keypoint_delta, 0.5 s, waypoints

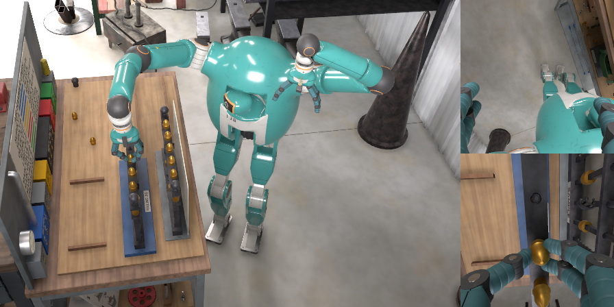R -265 1310 1173, 5 100 3, 98 -6 18, 8, tips 0 -12 144, 12 15 146, -12 11 145. L 295 1170 1332, 0 100 0, -96 0 28, 126, tips 0 75 145, 12 -74 147, -12 -74 147. Base. Camera 2446, 4 73 68, 100 -6 0

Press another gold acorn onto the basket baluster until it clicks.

R499515499508500503493501500t500535476i500469484m500475486 L500500500 B500500500
